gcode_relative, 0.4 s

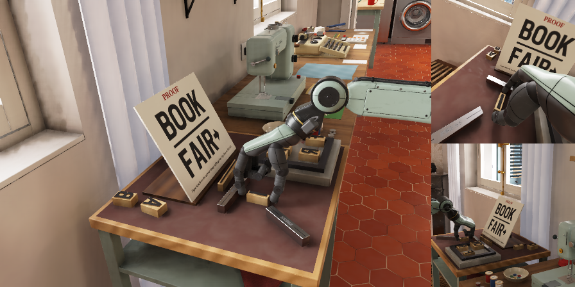R 658 -44 26, 10 27 -96, 95 -32 0, 36, tips 20 18 149, 20 94 150, 8 53 90, -13 48 80. Base. Camera 628 632 484, 16 -88 -44, -99 -14 -6

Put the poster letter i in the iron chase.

G91 G1 X0.0 Y0.0 Z0.0 A0.0 B0.0 C0.0 S13.2
M100 (thumb) -0.1 10.8 -1.4
M100 (index) 0.5 -9.9 -1.4
M100 (middle) 0.0 0.0 -2.1
M100 (ring) 0.0 0.0 -1.1
